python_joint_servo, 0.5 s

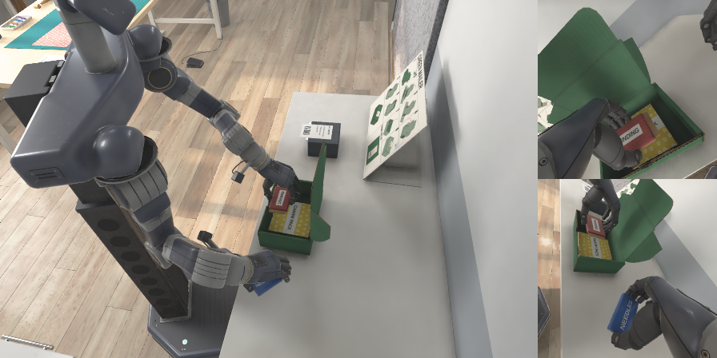R joints 54 -4 -4 127 38 -109 -61, 304 -298 125, 0 0 -100, 88 47 0, 71, tips 15 4 124, 21 90 126, 4 90 125, -12 90 121, -28 87 109. L joints 19 34 -82 111 7 -88 50, 383 -44 117, 0 -1 -100, -93 37 0, 51, tips 15 -10 124, 21 -76 125, 4 -77 125, -12 -77 122, -28 -72 110. Torso joints 631. Base. Camera 338 -734 973, 1 67 -74, 99 -11 -8
right.servo_j([0.943, -0.065, -0.067, 2.209, 0.671, -1.910, -1.061])
right.gripper.move(0.071)
right.move_thumb(0.015, 0.004, 0.124)
right.move_index(0.021, 0.090, 0.126)
right.move_middle(0.004, 0.090, 0.125)
right.move_ring(-0.012, 0.090, 0.121)
right.move_little(-0.028, 0.087, 0.109)
left.servo_j([0.334, 0.590, -1.436, 1.931, 0.119, -1.531, 0.872])
left.gripper.move(0.051)
left.move_thumb(0.015, -0.010, 0.124)
left.move_index(0.021, -0.076, 0.125)
left.move_middle(0.004, -0.077, 0.125)
left.move_ring(-0.012, -0.077, 0.122)
left.move_little(-0.028, -0.072, 0.110)
torso.move(0.631)
base.move(0.000, 0.000, 0.000)

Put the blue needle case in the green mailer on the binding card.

right.gripper.move(0.056)
right.move_thumb(0.014, 0.017, 0.124)
right.move_index(0.021, 0.083, 0.126)
right.move_middle(0.004, 0.087, 0.125)
right.move_ring(-0.012, 0.088, 0.121)
right.move_little(-0.028, 0.086, 0.109)
left.servo_j([0.348, 0.552, -1.462, 1.789, 0.076, -1.377, 0.858])
left.gripper.move(0.036)
left.move_thumb(0.016, -0.022, 0.123)
left.move_index(0.021, -0.068, 0.124)
left.move_middle(0.004, -0.072, 0.124)
left.move_ring(-0.012, -0.078, 0.121)
left.move_little(-0.027, -0.072, 0.110)
